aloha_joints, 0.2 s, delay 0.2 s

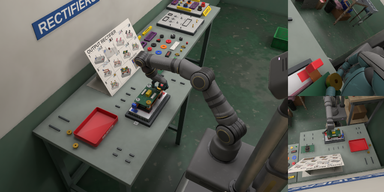R joints 21 40 21 62 -23 110 162, 473 -113 101, 8 2 -100, -96 -25 -9, 11, tips 15 22 91, 15 55 91, 5 38 53. Torso joints 420. Base. Camera 65 777 1032, 35 -62 -71, -87 -49 0
[0.365, 0.705, 0.362, 1.082, -0.401, 1.927, 2.828, 0.14, 0.015, 0.022, 0.091, 0.015, 0.055, 0.091, 0.005, 0.038, 0.053, 0.420, 0.000, 0.000, 0.000]

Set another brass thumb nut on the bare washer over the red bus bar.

[0.316, 0.540, 0.375, 1.352, -0.667, 1.722, 2.324, 0.19, 0.014, 0.020, 0.090, 0.014, 0.058, 0.090, 0.005, 0.038, 0.053, 0.421, 0.000, 0.000, 0.000]
